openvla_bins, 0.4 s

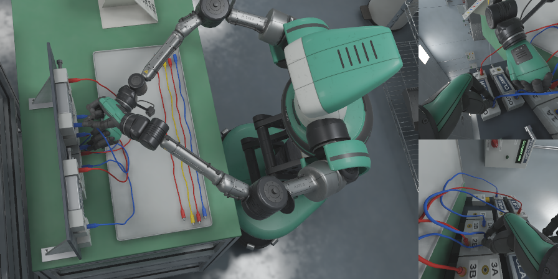R -345 14 1549, -85 47 23, 23 73 -64, 0, tips 17 41 125, 17 58 127, 7 44 67, -10 41 59, -22 40 54. L -324 -48 1409, -90 30 32, 19 92 -33, 0, tips 11 -41 125, 17 -49 125, 7 -44 67, -10 -42 60, -22 -41 54. Base. Camera 1592, 13 -36 -93

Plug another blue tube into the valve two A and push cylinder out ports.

133 129 128 128 128 128 0 128 131 127 128 126 127 128 128 127 128 128 128 128 128 128 129 128 128 128 128 128 1 128 128 128 128 128 128 128 128 128 128 128 128 128 128 128 128 128 128
